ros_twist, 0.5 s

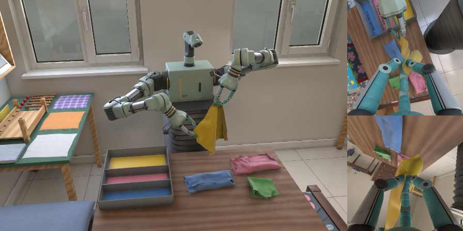R 493 -65 205, 19 68 -70, -96 26 -1, 0, tips 0 -9 147, 5 5 148, -5 4 148. L 495 51 366, -1 -40 -92, -100 -6 4, 0, tips 0 9 148, 8 -2 149, -1 -5 147. Base. Camera 1727 -330 973, -88 12 -47, 14 99 -2

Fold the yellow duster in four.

right_twist: {linear: {x: 0.013, y: -0.051, z: 0.043}, angular: {x: -0.44, y: 0.10, z: 0.22}}
right_gripper: {position: 0.035}
right_thumb: {thumb_x: 0.000, thumb_y: 0.000, thumb_z: 0.000}
right_index: {index_x: 0.000, index_y: 0.000, index_z: 0.000}
right_middle: {middle_x: 0.000, middle_y: 0.000, middle_z: 0.000}
left_twist: {linear: {x: 0.013, y: 0.017, z: -0.030}, angular: {x: -0.44, y: 0.00, z: 0.02}}
left_gripper: {position: 0.009}
left_thumb: {thumb_x: 0.000, thumb_y: 0.000, thumb_z: 0.000}
left_index: {index_x: 0.000, index_y: 0.000, index_z: 0.000}
left_middle: {middle_x: 0.000, middle_y: 0.000, middle_z: 0.000}
cmd_vel: {linear: {x: 0.000, y: 0.000}, angular: {z: 0.000}}
